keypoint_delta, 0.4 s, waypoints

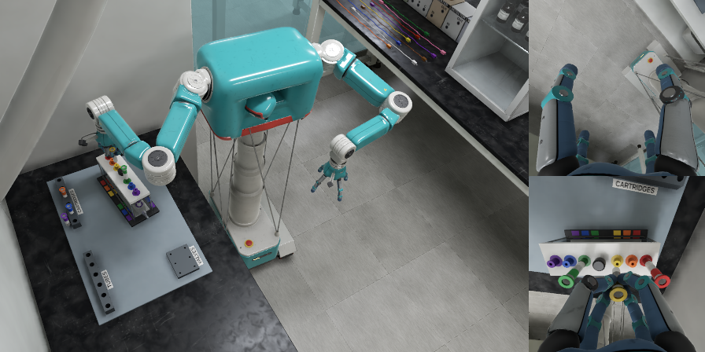R -427 1250 1040, 1 100 0, 10 0 99, 8, tips 0 -9 123, 10 0 124, 0 12 123, -11 0 122. L 373 1331 1014, 0 100 0, -90 0 -44, 126, tips 0 73 123, 73 0 123, 0 -73 123, -73 0 123. Base. Camera 1483, 7 79 61, 100 -9 0

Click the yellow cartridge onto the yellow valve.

R503509498492500512491500497t500516490i475500483m501475484r521500486 L500500500 B500500500
